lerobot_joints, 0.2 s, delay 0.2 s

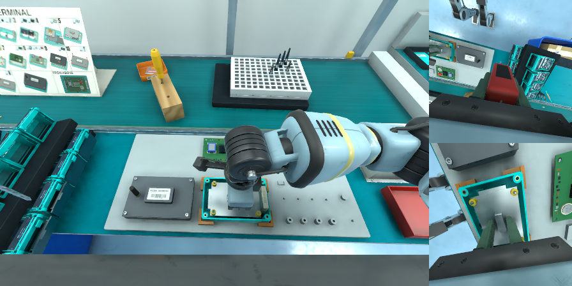R joints 101 24 -90 120 -109 91 7, 368 -52 44, 0 1 -100, 100 -3 0, 26. L joints 147 73 -75 129 -54 115 -114, 310 322 360, -1 -1 -100, 0 100 -1, 42. Torso joints 375. Base. Head 0 54. Camera 199 0 516, 58 0 -81, 0 -100 0
{"right_j1.pos": 100.6, "right_j2.pos": 24.4, "right_j3.pos": -90.3, "right_j4.pos": 120.0, "right_j5.pos": -108.9, "right_j6.pos": 91.3, "right_j7.pos": 7.2, "right_grip.pos": 24, "left_j1.pos": 147.4, "left_j2.pos": 72.6, "left_j3.pos": -74.9, "left_j4.pos": 129.3, "left_j5.pos": -53.8, "left_j6.pos": 114.8, "left_j7.pos": -113.6, "left_grip.pos": 38, "t1.pos": 374.7, "forward.pos": 0.0, "left.pos": 0.0, "turn_left.pos": 0.0, "pan.pos": 0.1, "tilt.pos": 54.3}

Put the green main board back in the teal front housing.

{"right_j1.pos": 101.4, "right_j2.pos": 24.5, "right_j3.pos": -89.4, "right_j4.pos": 120.5, "right_j5.pos": -107.6, "right_j6.pos": 92.1, "right_j7.pos": 7.4, "right_grip.pos": 25, "left_j1.pos": 147.5, "left_j2.pos": 72.5, "left_j3.pos": -74.9, "left_j4.pos": 129.2, "left_j5.pos": -53.6, "left_j6.pos": 114.9, "left_j7.pos": -113.5, "left_grip.pos": 30, "t1.pos": 374.7, "forward.pos": -0.1, "left.pos": 0.1, "turn_left.pos": 0.0, "pan.pos": 0.1, "tilt.pos": 54.3}
